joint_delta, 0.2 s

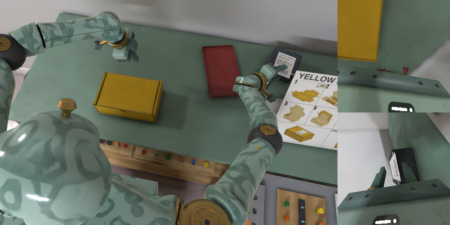R joints 77 34 -101 47 23 -70 34, 711 -517 86, 63 -73 -26, -30 9 -95, 45. L joints 108 17 -116 70 128 -64 -24, 621 69 144, 17 -26 -95, 98 7 16, 0. Torso joints 303. Base. Camera 91 -170 903, 40 8 -92, 20 -98 0

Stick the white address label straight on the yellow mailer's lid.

R500501500503501498500460 B500500500
